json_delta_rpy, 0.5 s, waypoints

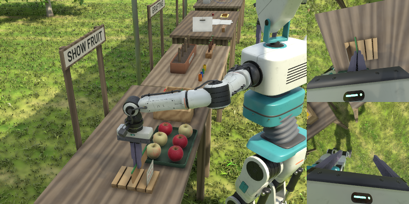R 377 -341 326, 0 0 -100, 0 -100 0, 128. L 109 729 104, 0 0 -100, 79 62 0, 3. Base. Camera -846 1275 926, 74 -50 -45, -57 -82 -4

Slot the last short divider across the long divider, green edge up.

{"right": {"position": {"x": 0.1, "y": -0.1, "z": -0.1}}, "left": {"position": {"x": 63.0, "y": -74.5, "z": 38.8}, "rotation": {"roll": -0.2, "pitch": 0.1, "yaw": -13.7}, "grip": 0.00}}
